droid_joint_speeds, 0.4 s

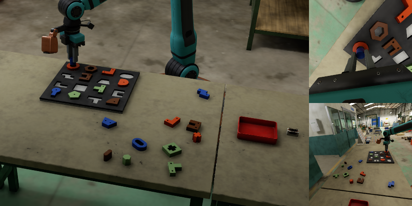R joints 50 3 104 0 72 -9, 457 -477 61, 0 0 -100, 65 76 0, 24. Camera 2238 -70 1040, -84 -2 -55, -7 100 6

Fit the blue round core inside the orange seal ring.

[-0.01, 0.00, 0.00, 0.00, 0.00, 0.01, 1.00]
